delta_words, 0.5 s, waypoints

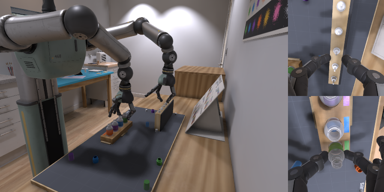R -96 361 807, -3 100 4, -92 -4 38, 24, tips 0 -21 144, 23 78 145, 0 20 146, -23 78 145. L 120 285 872, -5 100 1, 92 6 -38, 19, tips 0 19 145, 23 -103 129, 0 -17 147, -23 -103 129. Base. Camera 440, 1 29 96, 100 -2 0

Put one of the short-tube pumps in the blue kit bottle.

R right 0 close 15t500510497i500500500m500485495r500500500 L down 12 close 16t500494498i500501501m500508498r500501501 B500500500
